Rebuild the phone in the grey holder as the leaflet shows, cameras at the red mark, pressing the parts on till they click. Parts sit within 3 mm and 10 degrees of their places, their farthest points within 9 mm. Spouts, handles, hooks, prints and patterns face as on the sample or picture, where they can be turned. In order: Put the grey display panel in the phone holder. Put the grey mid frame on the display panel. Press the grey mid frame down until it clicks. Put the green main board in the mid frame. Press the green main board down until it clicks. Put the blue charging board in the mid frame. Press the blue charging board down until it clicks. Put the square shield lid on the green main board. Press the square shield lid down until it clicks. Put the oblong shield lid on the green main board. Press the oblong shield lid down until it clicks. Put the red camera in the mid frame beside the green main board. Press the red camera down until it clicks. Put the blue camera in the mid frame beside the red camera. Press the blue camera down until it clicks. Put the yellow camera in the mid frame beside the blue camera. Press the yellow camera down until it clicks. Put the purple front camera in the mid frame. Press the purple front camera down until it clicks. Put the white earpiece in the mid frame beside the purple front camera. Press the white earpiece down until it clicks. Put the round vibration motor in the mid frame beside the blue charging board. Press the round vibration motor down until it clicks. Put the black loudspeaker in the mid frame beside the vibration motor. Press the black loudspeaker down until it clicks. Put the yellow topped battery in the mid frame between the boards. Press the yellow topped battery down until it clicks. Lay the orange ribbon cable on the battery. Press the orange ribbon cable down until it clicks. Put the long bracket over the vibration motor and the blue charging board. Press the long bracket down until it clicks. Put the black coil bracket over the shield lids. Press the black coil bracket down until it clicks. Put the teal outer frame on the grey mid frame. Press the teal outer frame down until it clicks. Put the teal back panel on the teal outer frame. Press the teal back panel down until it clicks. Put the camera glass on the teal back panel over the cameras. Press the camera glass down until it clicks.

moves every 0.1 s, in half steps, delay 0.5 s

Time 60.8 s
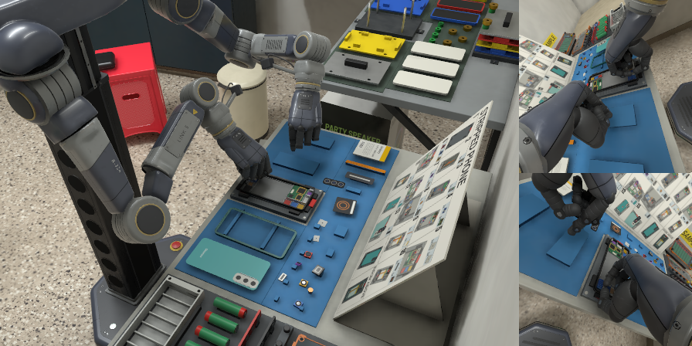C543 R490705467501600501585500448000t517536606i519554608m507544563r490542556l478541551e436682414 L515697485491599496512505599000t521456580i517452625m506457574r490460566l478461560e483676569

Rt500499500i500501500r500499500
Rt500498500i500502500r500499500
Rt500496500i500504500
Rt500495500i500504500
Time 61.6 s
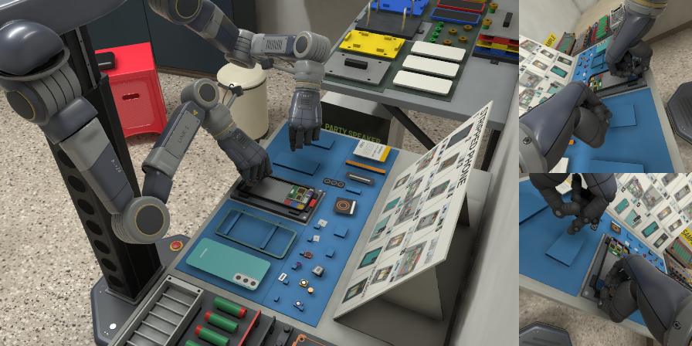C543 R490706467501600501585500448000t517535606i519555608m507544563r490542556l478541551e436682414 L515697485491599496512505599000t521456580i517452625m506457574r490460566l478461560e483676569

R498496500m500500505l500500503 L496498499
R498488500500496500500r500500504l500500503 L489500493
R497480497500488500500l500500502 L479500485
R496474489502478499500m500500502r500500502 L465502473
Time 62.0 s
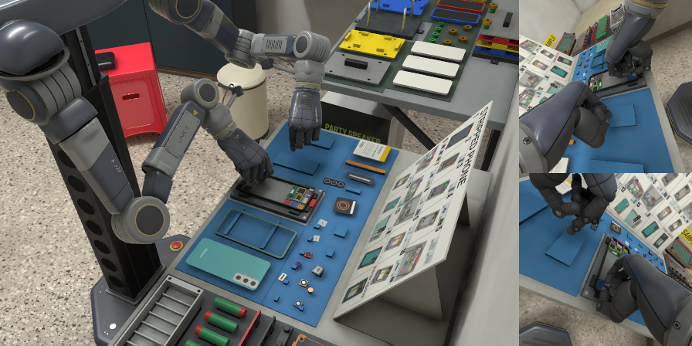C543 R490706467501600501585500448005t517532606i518560608m507544566r490541558l478541552e436682414 L515697485491599496512505599000t521456580i517452625m506457574r490460566l478461560e483676569

R499474479502466499500l500500502e478490452 L451502464
R498482463502454499500e456488432 L439502455
R499490452505446497500m499500501l501499502e433486419 L432504447
R498492446505440497500e421478416 L438504451
